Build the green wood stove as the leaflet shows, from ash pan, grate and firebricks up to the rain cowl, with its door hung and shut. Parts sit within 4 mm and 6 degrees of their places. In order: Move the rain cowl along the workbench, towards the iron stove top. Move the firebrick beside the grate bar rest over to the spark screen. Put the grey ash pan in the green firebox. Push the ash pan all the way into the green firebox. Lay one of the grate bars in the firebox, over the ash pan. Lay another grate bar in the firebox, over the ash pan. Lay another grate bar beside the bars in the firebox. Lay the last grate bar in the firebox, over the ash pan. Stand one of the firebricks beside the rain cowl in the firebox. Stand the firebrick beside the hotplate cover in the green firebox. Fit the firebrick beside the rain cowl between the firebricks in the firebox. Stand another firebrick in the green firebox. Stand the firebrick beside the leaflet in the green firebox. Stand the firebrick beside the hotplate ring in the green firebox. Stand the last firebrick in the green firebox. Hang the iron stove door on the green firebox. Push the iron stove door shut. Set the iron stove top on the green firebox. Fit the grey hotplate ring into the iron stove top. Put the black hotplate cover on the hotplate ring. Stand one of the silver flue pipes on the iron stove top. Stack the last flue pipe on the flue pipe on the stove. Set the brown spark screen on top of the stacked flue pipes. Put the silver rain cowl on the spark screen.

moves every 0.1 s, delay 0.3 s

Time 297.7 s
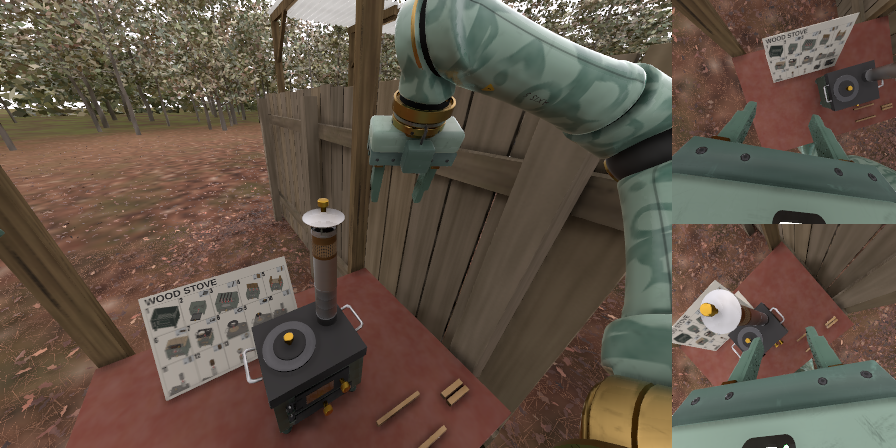C529 R529534338499592539600502500060e597510314 L394534301499594534600500502074e386507215 E471529

hold
hold
hold
hold
hold
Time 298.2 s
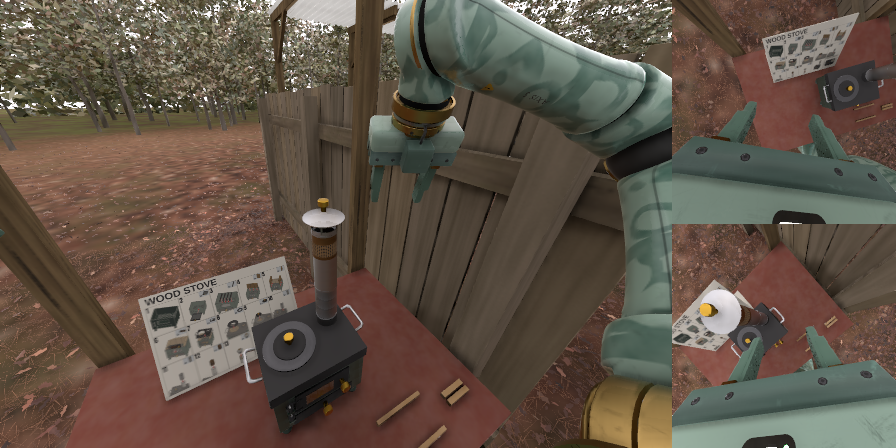C529 R528534338499592539600502499060e597510314 L394534301499594534600500502074e386507215 E471529

hold
hold
hold
hold
hold
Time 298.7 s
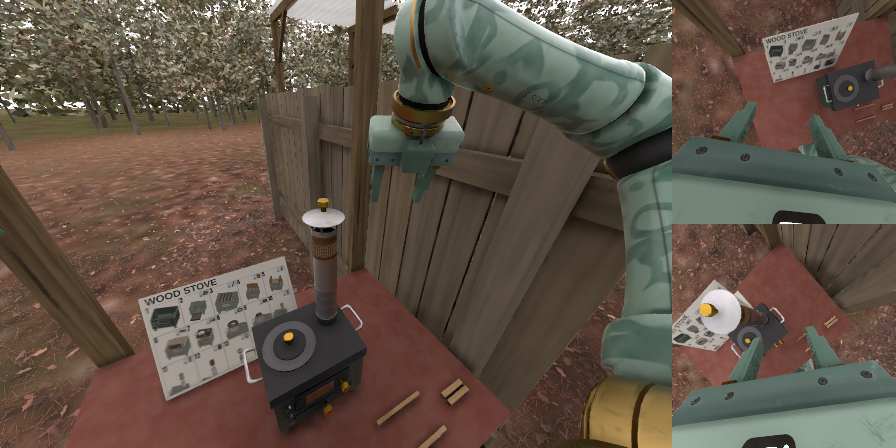C529 R528534338499592539600502499060e597510314 L394534301499594534600500502074e386507215 E471529

done
